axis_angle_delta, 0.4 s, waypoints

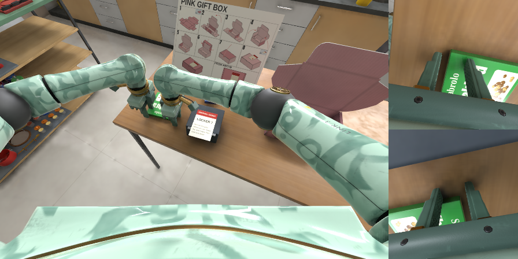R 487 72 814, -1 -2 -100, -96 28 0, 35. L 520 189 827, 1 2 -100, 96 -28 0, 36. Base. Head 0 60. Camera 141 0 1335, 50 0 -87, 0 -100 0

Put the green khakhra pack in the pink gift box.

right position: 1.1 -0.5 1.6; rotation: 0.74 -0.03 0.67 0.1
left position: 0.7 0.2 1.2; rotation: -0.39 0.85 -0.36 0.1
base: 0.0 0.0 0.0
head: -0.1 0.0
